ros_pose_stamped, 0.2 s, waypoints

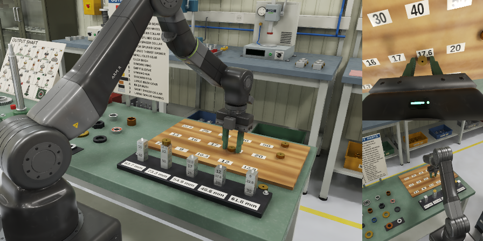R 623 -211 16, 0 0 -100, -9 -100 0, 37. Base. Camera -263 -513 468, 81 45 -37, 50 -87 2
pose: {position: {x: 0.6233, y: -0.2105, z: 0.0164}, orientation: {x: -0.999, y: 0.047, z: 0.002, w: 0.001}}
gripper: {position: 0.0375}
base: {forward: 0.0000, left: 0.0000, turn_left: 0.000}

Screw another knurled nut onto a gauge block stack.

pose: {position: {x: 0.6235, y: -0.2106, z: 0.0158}, orientation: {x: -0.999, y: 0.047, z: 0.002, w: 0.001}}
gripper: {position: 0.0005}
